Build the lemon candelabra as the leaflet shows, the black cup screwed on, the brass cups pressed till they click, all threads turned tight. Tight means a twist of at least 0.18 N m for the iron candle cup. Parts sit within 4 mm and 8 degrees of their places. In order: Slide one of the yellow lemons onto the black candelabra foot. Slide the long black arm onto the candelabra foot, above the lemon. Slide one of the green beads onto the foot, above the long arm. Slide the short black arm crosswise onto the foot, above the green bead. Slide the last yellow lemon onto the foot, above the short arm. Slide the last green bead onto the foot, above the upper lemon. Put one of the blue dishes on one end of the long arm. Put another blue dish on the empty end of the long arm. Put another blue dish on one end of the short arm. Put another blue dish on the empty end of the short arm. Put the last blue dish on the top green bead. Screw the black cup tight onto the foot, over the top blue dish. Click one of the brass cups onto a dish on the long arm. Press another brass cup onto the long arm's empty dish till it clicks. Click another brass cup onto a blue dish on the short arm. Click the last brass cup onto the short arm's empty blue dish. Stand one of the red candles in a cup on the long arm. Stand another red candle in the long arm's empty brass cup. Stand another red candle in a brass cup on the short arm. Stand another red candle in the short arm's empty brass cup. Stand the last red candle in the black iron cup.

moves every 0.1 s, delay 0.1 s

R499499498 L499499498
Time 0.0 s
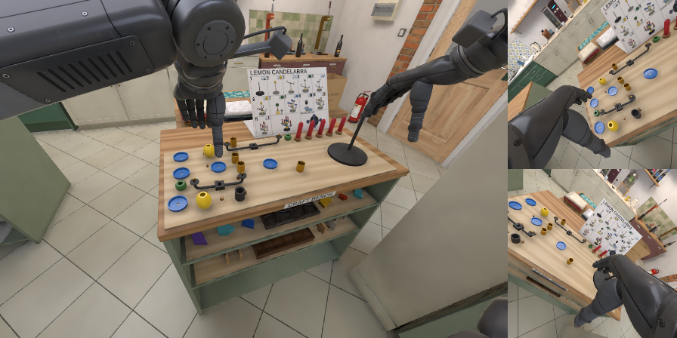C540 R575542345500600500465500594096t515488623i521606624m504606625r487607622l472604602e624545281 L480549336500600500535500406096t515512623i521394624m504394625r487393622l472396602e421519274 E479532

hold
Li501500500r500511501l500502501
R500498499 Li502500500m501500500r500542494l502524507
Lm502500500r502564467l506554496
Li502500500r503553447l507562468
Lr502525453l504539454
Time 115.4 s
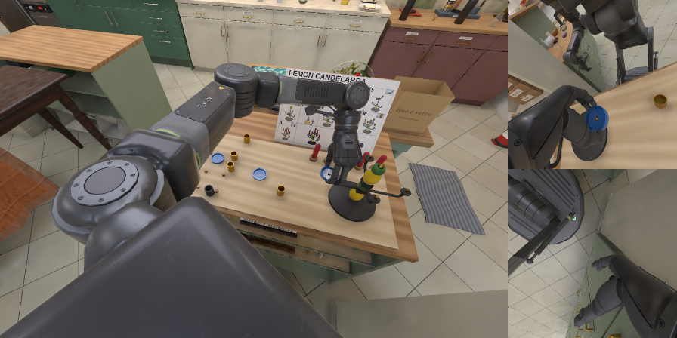C553 R560680190453549427542586530096t515488623i524605624m506606625r490540566l479539560e527621158 L559619337500600499499501600048t515485624i524421626m506421625r490457556l478458551e488560352 E544553

L500504500t500495500i499503500m500502500
L500502500t500501500i500499500m500499500
L500499500t500501500m500499500
L500496500t500501500i500498500m500498500
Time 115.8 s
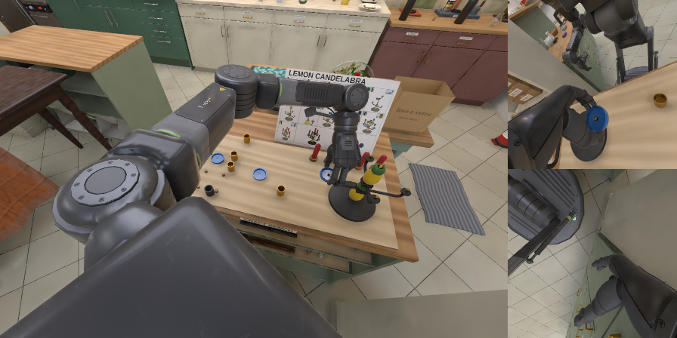C553 R560680190453549427542586530096t515488623i524605624m506606625r490540566l479539560e527621158 L559621337500600499499501600051t515487625i524420626m506420626r490457556l478458551e488560352 E544553

L499488501t500502500i500498500m500498500
L495483502500499500500t500506500i500494500m500494500r500501501l500501501e492490503
L482484507500496500500t500508500i500492500m500492500r500501502l500500503e476488507
L467492513500492500500r500502506l500501503e461491511
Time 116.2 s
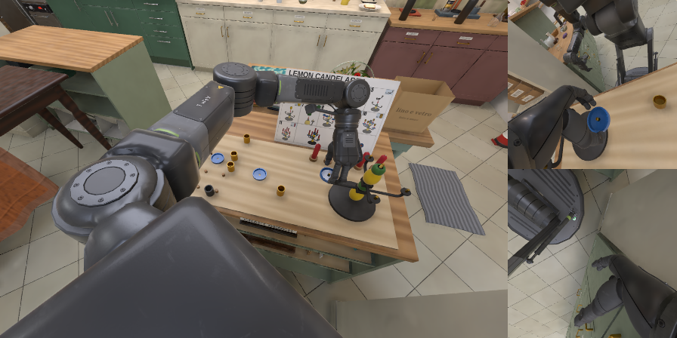C553 R560680190453549427542586530096t515488623i524605624m506606625r490540566l479539560e527621158 L558617337500600499499501600056t515489625i524418626m506417626r490457556l478458551e487559353 E544553

L455503519500489500500r500501504l501502506
L450513520500487500500t500501500r500503504
L449516520500486500500r500502504l500500503
L450520519500486500500l500500502e445504499
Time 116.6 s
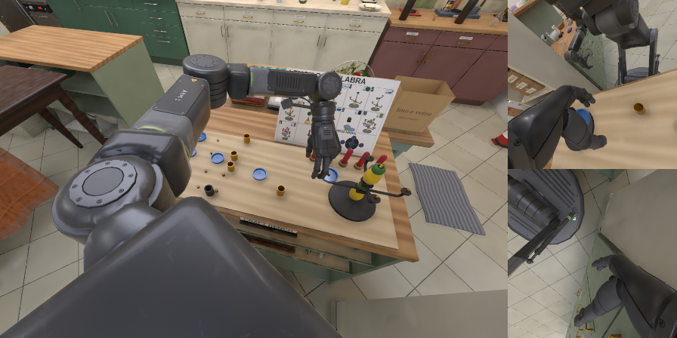C553 R560679190453549427542586530096t515488623i524605624m506606625r490540566l479539560e527621158 L540618344500600500483500598069t515495625i524411626m506411626r490460562l479461557e463558357 E544553

L452522519500486500500l500500502e449502496
L453523518500486500500r500499501
L454526518500486501500r500499501
L456528517500486501500r500499501
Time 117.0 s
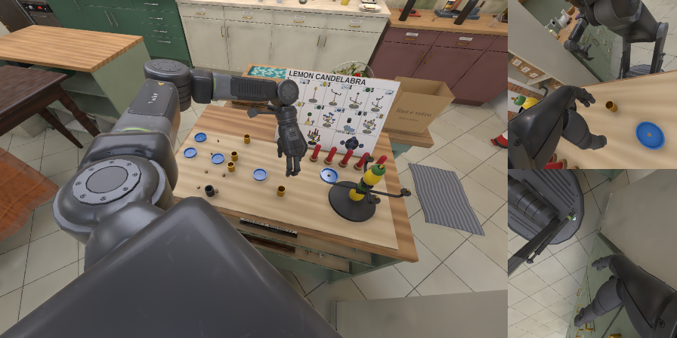C553 R560680190453549427542586530096t515488623i524605624m506606625r490540566l479539560e527621158 L523626351501600500466501594069t515495625i524411626m506411626r490461565l478461559e447559355 E544553

L463531515500488501500
L471530511500491500500
L482524507500495500500
L489516505
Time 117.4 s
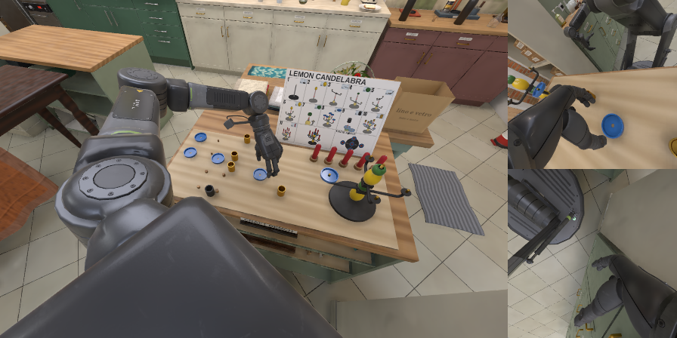C553 R560680190453549427542586530096t515488623i524605624m506606625r490540566l479539560e528621158 L506640357500600499450501587069t515495625i524411626m506411626r490460566l478461560e434562351 E544553

L497509502
L501505501
hold
hold
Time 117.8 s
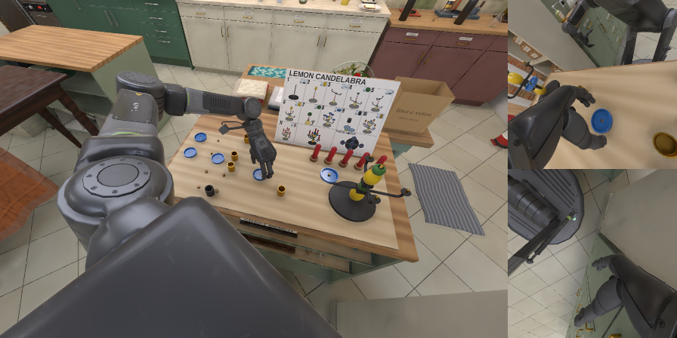C553 R560680190453549427542586530096t515488623i524605624m506606625r490540566l479539560e528621158 L505643358500600500449501586069t515495625i524411626m506411626r490460566l478461560e434563351 E544553

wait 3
L502499499
L503499499
hold
hold
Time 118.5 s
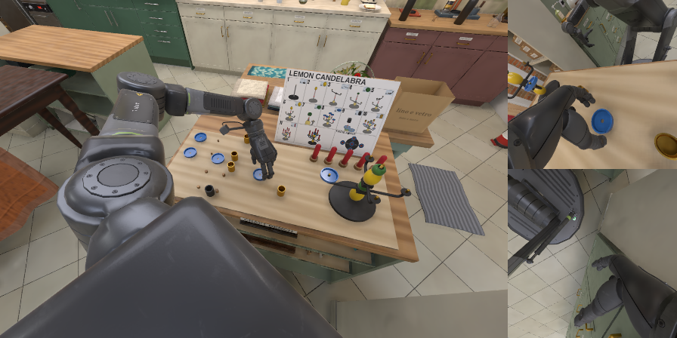C553 R560680190453549427542586530096t515488623i524605624m506606625r490540566l479539560e528621158 L505643358500600500449500586069t515495625i524411626m506411626r490460566l478461560e434563351 E544553

hold
L501504500t500498500i500501500m500502500
L501508501t500497500i499500500
L501512501t501489500i499504500m500506499r500500498l501500498e504500501
L501513500501499500500t500497500i500503500m500504500r500500501l501500500
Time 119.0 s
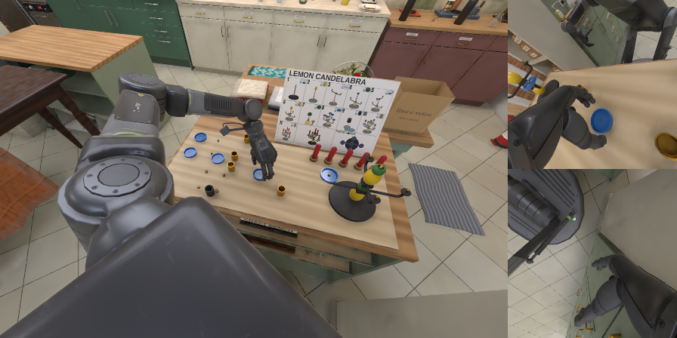C553 R560680190453549427542586530096t515488623i524605624m506606625r490540566l479539560e528621158 L505646358500600500449500586066t515493625i523411626m506413626r490460566l478461560e435564351 E544553

L501511500t500494500i501508500m500508500r500500501
L501509500i501510500m500505500l500500501
L501504500i500509500m500505500
Lt500497500i500501500m500505500
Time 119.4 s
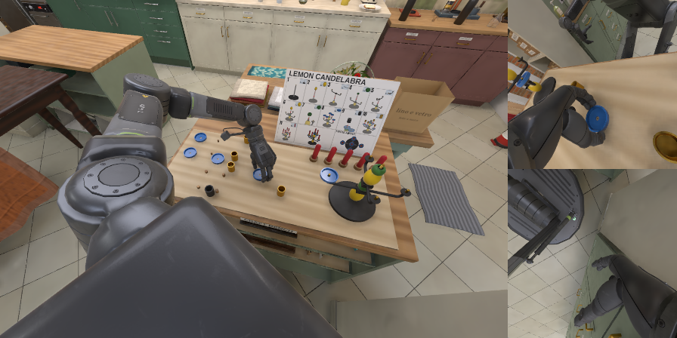C553 R560680190453549427542586530096t515488623i524605624m506606625r490540566l479539560e528621158 L505650358500600500448500586052t515487625i524420626m506420625r490460566l479461560e436565351 E544553

Lt500492499i499503499m500504499r500500499l500500499
Lt501481497i499508499m500508498r500500497l500500497
Lt502474495i499513498m500511497
Lr500500497l501500497
Lt502473495i498515498m500514497r500500497l501499498
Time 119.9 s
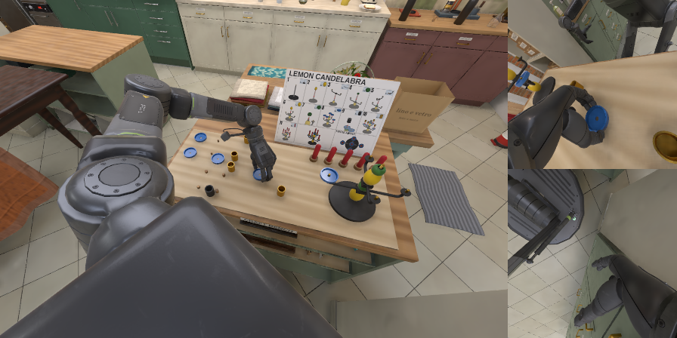C553 R560680190453549427542586530096t515488623i524605624m506606625r490540566l479539560e528621158 L505650358500600500448500586048t515485624i524421625m506422625r490460563l479461557e436565351 E544553

Lt502474495l501499498
L502500500t502475495i498514498r500500497l500500498
Lt501477495i499512498m500512497r500500497l500500498
Lt501479496i499511498m500511497l500500498
Lt501480497m500510498r500499497l500499498
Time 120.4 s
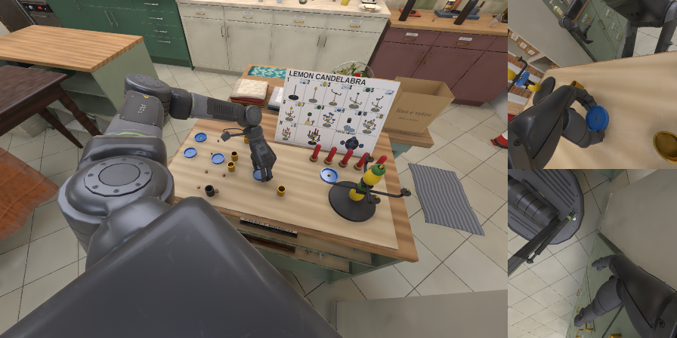C553 R560680190453549427542586530096t515488623i524605624m506606625r490540566l479539560e528621158 L505650358500600500448500586048t516485624i524422625m506423625r490460560l479460554e436565351 E544553

Lt501481497i498510499l500499498
L501499500m500509498
L501498500r499499499l500499499
L501494500
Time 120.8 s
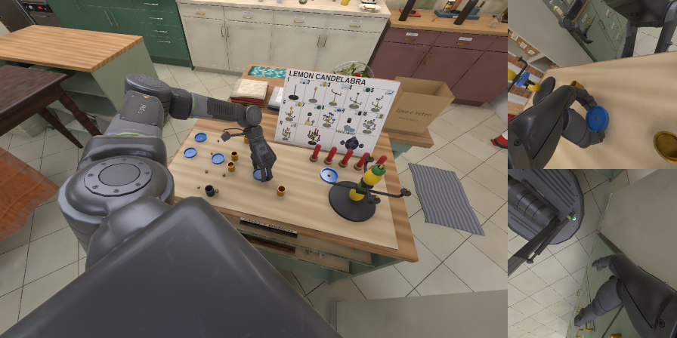C553 R560680190453549427542586530096t515488623i524605624m506606625r490540566l479539560e528621158 L505650358500600500448500586048t515486624i524422626m506423625r490459557l478459552e436565351 E544553

L501486500
L502474500t501481497r500498499
L502460500500498500500
L504449499500496500500
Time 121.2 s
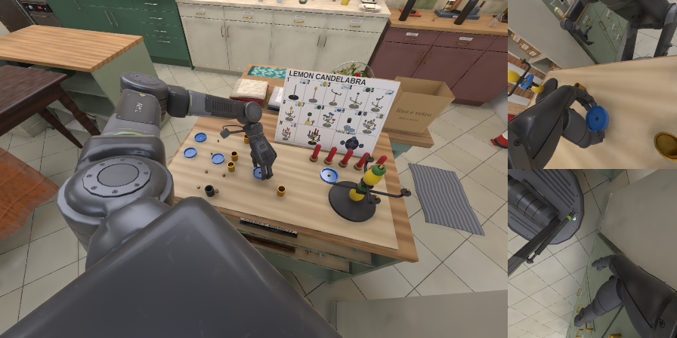C553 R560680190453549427542586530096t515488623i524605624m506606625r490540566l479539560e527621158 L505645358500600500448500586048t515486624i524422626m506423625r490458556l478458551e434563351 E544553

L505444498499494501500
L508441498499492501500
L511441497499491501500e490481497
L515443496500491500500
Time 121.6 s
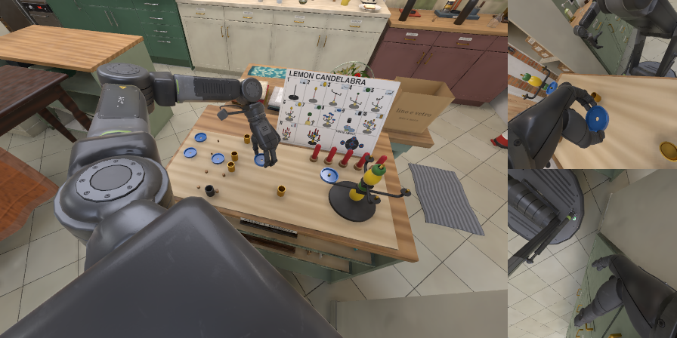C553 R560680190453549427542586530096t515488623i524605624m506606625r490540566l479539560e528621158 L507624358500600500442500581048t515486624i524422626m506423625r490457556l478458551e429557349 E544553

L521445495500491500500
L528450493500491500500
L537456490499491500500
L546468487499491500500
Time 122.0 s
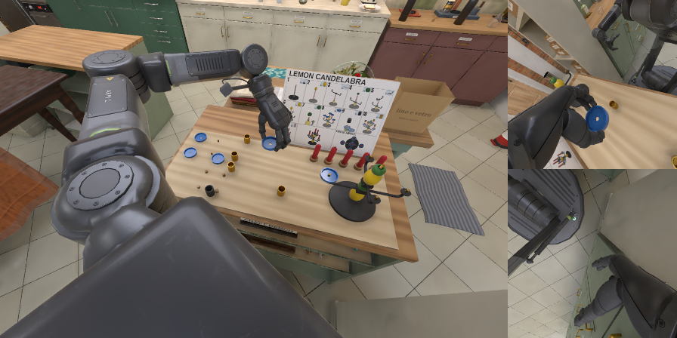C553 R561680190453549427542586530096t515488623i524605624m506606625r490540566l479539560e528621158 L516600355500600501431500572048t515486624i524422626m506423625r490457556l478458551e431550351 E544553

L554481486500491500500e537492514
L558490485500491500500e542492512
L559496484500491500500e544494511
L558497484500491500500e545495508
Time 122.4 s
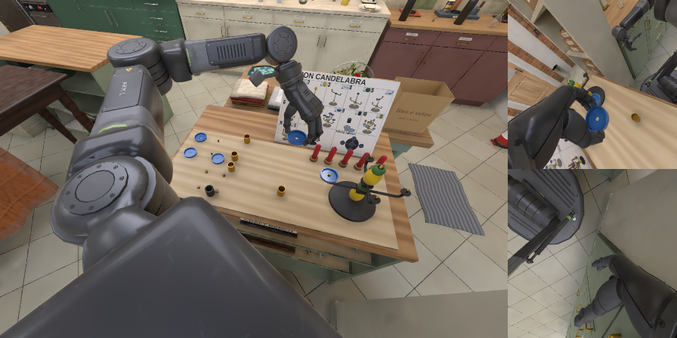C553 R560680190453549427542586530096t515488623i524605624m506606625r490540566l479539560e528621158 L534593350500600500424500564048t515486624i524422626m506423625r490457556l478458551e442548354 E544553

L558497483500491500500e548494506
L557497484500491500500e549493503
Re500501500 L558496484501491499500e549492500
L558498484501491499500e551491496
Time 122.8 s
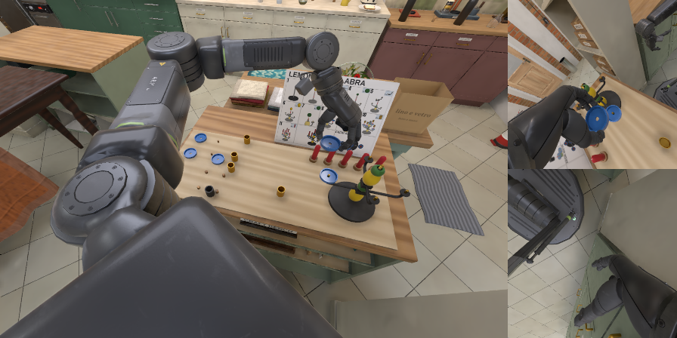C553 R560681190453549427542586530096t515488623i524605624m506606625r490540566l479539560e527622158 L559593343499600499415500553048t515486624i524422626m506423625r490457556l478458551e466546357 E544553

Re500504499 L558497484500491499500t500482497i499509499
L557496484500491500500
L557496485501490499500
L557504485501490500500
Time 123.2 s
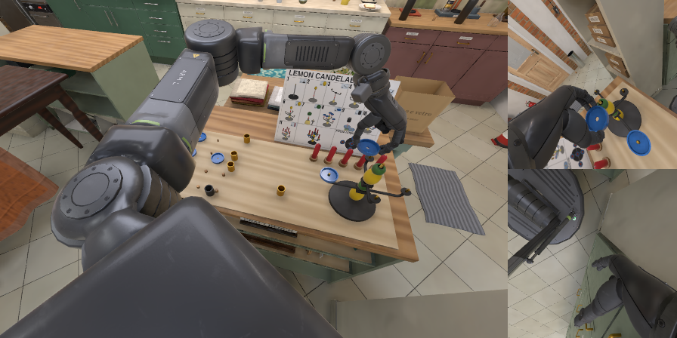C553 R560680190453549427542586530096t515488623i524605624m506606625r490540566l479539560e527621158 L582590336499600500409499542049t515486624i524422626m506423625r490457556l478458551e487541353 E544553

L556509485500491499500
L553519486500491499500
L548529487501491499500
L540535490501493500500
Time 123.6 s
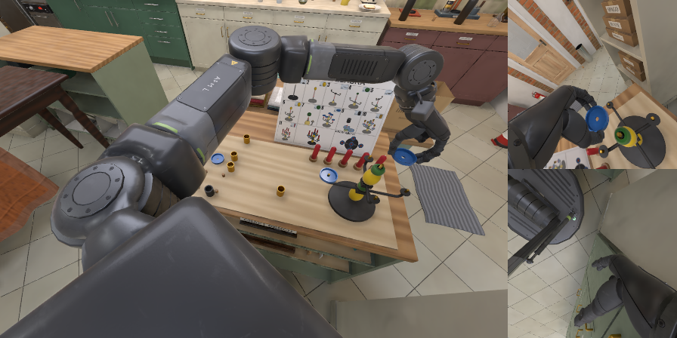C553 R560680190453549427542586530096t515488623i524605624m506606625r490540566l479539560e527621158 L603595330499600499405500530049t515486624i524422626m506423625r490457556l478458551e506544344 E544553

L531539492501495500500
L520535496e519519485
L511526499e512513490
L505515501e507508494
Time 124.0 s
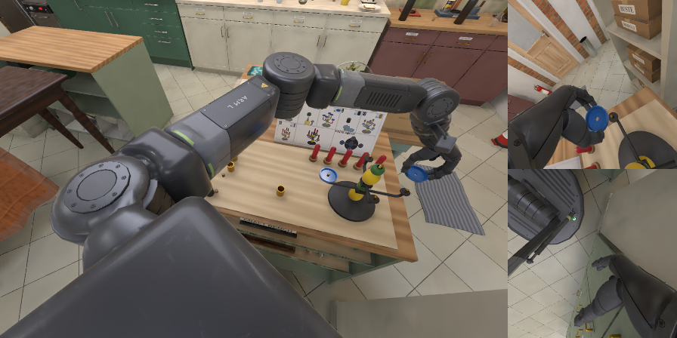C553 R560680190453549427542586530096t515488623i524605624m506606625r490540566l479539560e527621158 L614607327499600500403499525049t515486624i524422626m506423625r490457556l478458551e514550338 E544553

L502508501500500499500
L501505501
L500502501
hold
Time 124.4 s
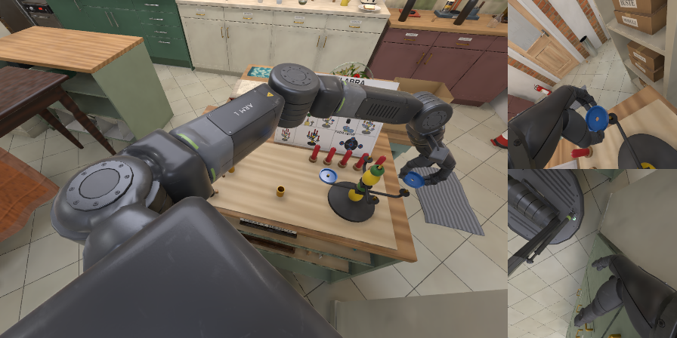C553 R560681190453549427542586530096t515488623i524605624m506606625r490540566l479539560e527621158 L616613327500600500403500525049t515486624i524422626m506423625r490457556l478458551e517554336 E544553

hold
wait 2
L497499501
hold
hold
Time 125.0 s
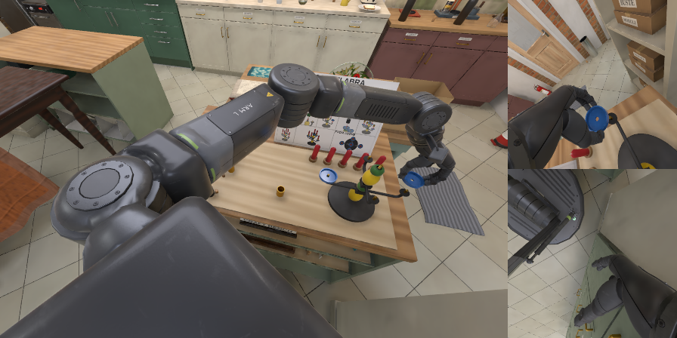C553 R560681190453549427542586530096t515488623i524605624m506606625r490540566l479539560e527621158 L615613327500600500403500525049t515486624i524422626m506423625r490457556l478458551e516554336 E544553

L499499501
Lt502481497
hold
hold
hold
